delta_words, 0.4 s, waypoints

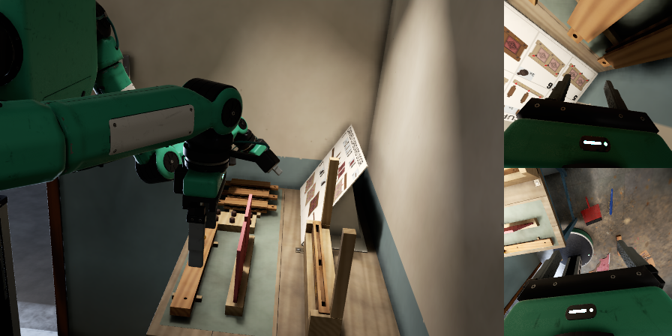R -47 382 688, 0 100 0, -8 0 -100, 110. L 119 620 1630, 70 71 12, -41 25 88, 66. Base. Camera 1519, 3 35 93, 100 -7 0

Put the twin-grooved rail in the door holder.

R away 1 L left 48 down 30 away 22 tipaway 10 cw 26 tipleft 12 B500500500
